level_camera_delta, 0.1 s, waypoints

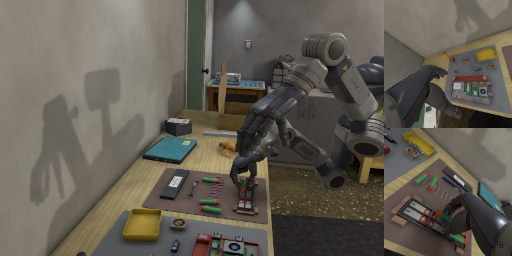R 191 527 964, 0 100 0, -98 0 21, 14, tips 15 32 124, 24 60 126, 6 61 125, -10 42 56, -22 41 51. L 163 245 627, 0 100 0, 94 0 35, 96, tips 15 12 123, 21 -106 124, 4 -106 125, -13 -107 122, -28 -104 102. Base. Camera 572, 1 32 95, 100 -2 0

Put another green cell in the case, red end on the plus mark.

R501518500500498499487t501512497i499493498m499495498r500500500l501499501 L501500500500500500500 B500500500
